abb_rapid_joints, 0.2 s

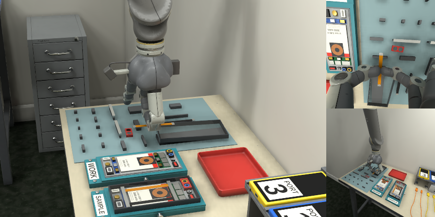R joints 29 58 5 99 -19 26 -102, 549 -226 44, 0 0 -100, 18 98 0, 0, tips 0 -12 158, 30 122 159, 0 9 160, -30 120 160. Torso joints 913. Base. Camera 130 -1182 590, 38 81 -44, 91 -42 1
MoveAbsJ [29.2,58.2,5.4,99.3,-18.5,26.5,-101.7], vmax, fine, tool0;
g_MoveTo 0.0;
Set_thumb [0.0,-11.8,157.8];
Set_index [30.3,122.1,159.5];
Set_middle [0.0,9.4,159.8];
Set_ring [-30.3,120.4,160.1];
Set_torso [912.8];
Set_base [0.0,0.0,0.0];

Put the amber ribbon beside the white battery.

MoveAbsJ [34.2,57.3,5.5,102.2,-19.4,24.5,-104.5], vmax, fine, tool0;
Set_thumb [0.0,-11.1,157.5];
Set_index [30.3,121.9,159.6];
Set_middle [0.0,8.3,159.4];
Set_ring [-30.3,120.6,160.6];
